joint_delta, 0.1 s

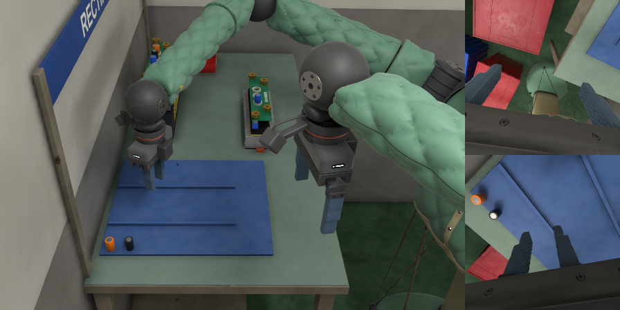R joints 113 35 -110 93 -72 83 -92, 837 -147 143, -1 0 -100, -57 -82 1, 31. L joints 134 50 -104 115 -57 97 -117, 607 210 368, 0 0 -100, 0 -100 0, 110. Torso joints 516. Base. Camera 853 728 876, -17 -77 -61, -98 21 2

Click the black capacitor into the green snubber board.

R459441501427491481404500 L500500500500501500500500 B500500500
